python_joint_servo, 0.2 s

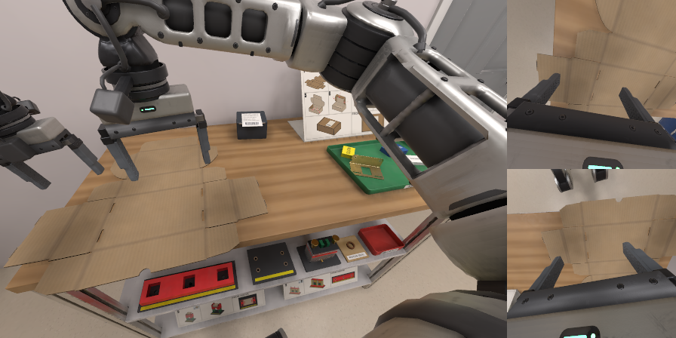R joints 109 13 -86 89 -72 98 -101, 404 7 1038, 0 0 -100, 0 100 0, 110. L joints 94 37 -84 66 -82 95 21, 555 235 961, -2 -16 -99, -15 -98 16, 110. Torso joints 352. Base. Head -22 40. Camera 119 -32 1235, 71 -29 -64, -38 -93 0
right.servo_j([1.898, 0.222, -1.506, 1.562, -1.251, 1.706, -1.770])
right.gripper.move(0.110)
left.servo_j([1.639, 0.648, -1.475, 1.144, -1.432, 1.656, 0.366])
left.gripper.move(0.110)
torso.move(0.352)
base.move(0.000, 0.000, 0.000)
head.move(-0.389, 0.699)

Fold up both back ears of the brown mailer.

right.servo_j([1.898, 0.222, -1.506, 1.561, -1.251, 1.706, -1.770])
left.servo_j([1.656, 0.639, -1.493, 1.136, -1.462, 1.672, 0.365])
head.move(-0.388, 0.699)
